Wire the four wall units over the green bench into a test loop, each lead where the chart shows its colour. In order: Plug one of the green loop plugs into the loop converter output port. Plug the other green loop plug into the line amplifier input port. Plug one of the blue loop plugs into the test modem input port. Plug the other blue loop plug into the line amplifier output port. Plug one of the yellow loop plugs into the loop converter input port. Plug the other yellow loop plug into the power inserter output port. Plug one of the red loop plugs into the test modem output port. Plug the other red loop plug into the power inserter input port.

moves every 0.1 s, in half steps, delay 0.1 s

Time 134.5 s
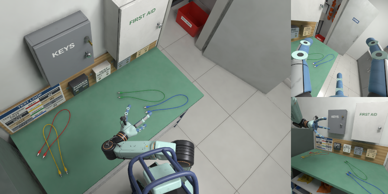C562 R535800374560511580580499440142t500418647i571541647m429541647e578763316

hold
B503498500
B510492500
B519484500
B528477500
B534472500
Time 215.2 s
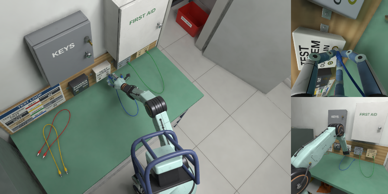C562 R486888483434537565510591459012t500483647i511506647m489506647e555802389

hold
hold
R498500502t500517491i480489486m521487485
R498498504t500518491i478489485m523487484
R494498506t500519490i477488483m524485482
R492500508t500521488i474486480m527484479
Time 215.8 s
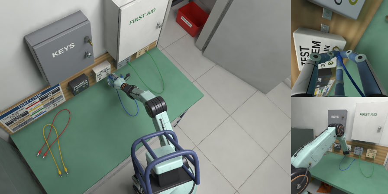C562 R486888483434537565510591459009t500485646i510506646m490507646e555802389

R488502512t500522487i472484477m529481476
R487502515t500523486i471483476m530481474
R487500517m530480474
R487502517
R488504512
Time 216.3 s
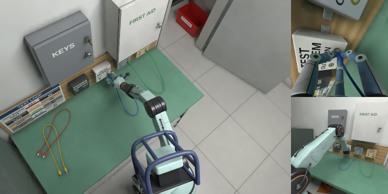C562 R485888484434537565510591459009t500486645i509506645m491507646e555803390

R488506510
R486504509
hold
hold
R488504510
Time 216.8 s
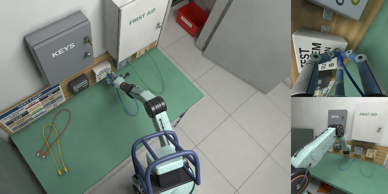C562 R485888484434537565510591459009t500486645i510506645m491507646e554803390

R494502506
R498500502
R500500500
R500500498
R500500498
Rt500518490i476487483m524485482
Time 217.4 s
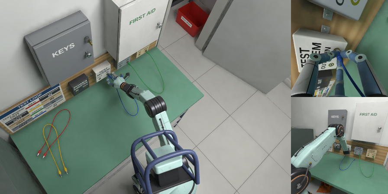C562 R485888484434537565510591459009t500486645i510505645m491507646e555802390

Rt500516491i479488485m522486484
hold
Rt500513493i483491489m517489489
R500500502t500505498i494497497m506496497
R500500504t500499500i501501500m499501500
Rt500497500i502502500m498502500
Rt500495500i504502500m496502500
R504492500t500490500i510506500m490505499
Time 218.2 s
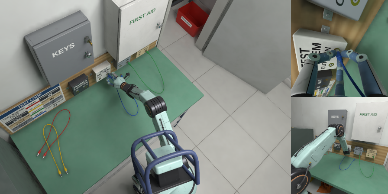C562 R485888484434537565510591459016t500482646i512507646m488509646e555803390

R510482494500502500500t500492501m489505500
R517474483t500497500m493503500
R521470477t500500501
R529466469498502500500
R533466463496502498500
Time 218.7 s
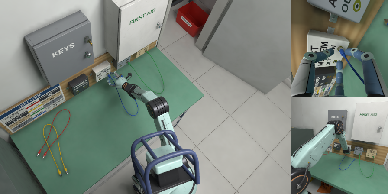C562 R490881479435537566509590458033t500475647i521513646m479513646e558794385

R530468461
R529472465498502498500
R521484473498502498500
R513490481
R508494490
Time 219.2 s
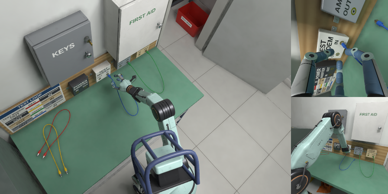C562 R497875471436539566510590457034t500475647i522513646m479513646e562786377

R504496496
hold
R500500498498500500500
hold
hold
